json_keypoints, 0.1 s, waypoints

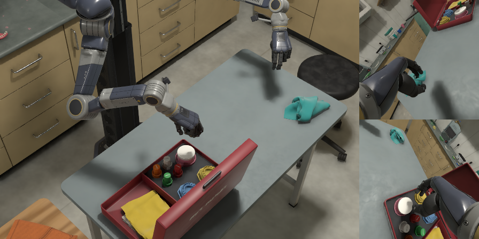R 490 -180 979, 0 0 -100, 79 61 -1, 31, tips 15 24 124, 24 70 126, 6 70 125, -10 40 66, -21 39 60. L 506 349 973, 10 -10 -99, -70 70 -14, 30, tips 15 -24 124, 24 -69 126, 7 -69 126, -10 -40 66, -21 -39 60. Base. Camera 1255 -1076 2353, -45 50 -74, 74 67 0
{"right": {"points": [490.3, -179.1, 1098.6, 469.5, -195.2, 978.7, 510.2, -164.2, 978.4], "thumb": [14.5, 23.6, 124.3], "index": [23.9, 69.9, 125.8], "middle": [6.0, 69.6, 125.2], "ring": [-9.9, 40.4, 66.0], "little": [-21.4, 39.1, 59.7]}, "left": {"points": [494.6, 361.0, 1091.6, 488.8, 366.8, 969.4, 523.8, 332.0, 976.2], "thumb": [15.0, -24.4, 124.1], "index": [23.9, -69.1, 125.5], "middle": [6.6, -69.4, 125.5], "ring": [-9.7, -40.2, 66.4], "little": [-21.2, -39.2, 60.0]}, "base": [0.0, 0.0, 0.000]}

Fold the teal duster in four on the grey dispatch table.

{"right": {"points": [476.9, -122.3, 1098.3, 457.7, -140.7, 978.3, 494.7, -103.3, 978.2], "thumb": [14.7, 23.0, 124.3], "middle": [6.0, 71.2, 125.2], "ring": [-9.9, 40.4, 66.1], "little": [-21.0, 39.3, 59.1]}, "left": {"points": [494.3, 361.7, 1090.6, 488.2, 367.3, 968.3, 523.1, 332.5, 975.1], "thumb": [14.8, -24.9, 124.3], "index": [23.5, -69.8, 125.2], "middle": [6.6, -69.3, 125.6], "ring": [-9.8, -40.9, 66.2], "little": [-21.0, -39.2, 60.3]}, "base": [0.1, -0.1, 0.000]}
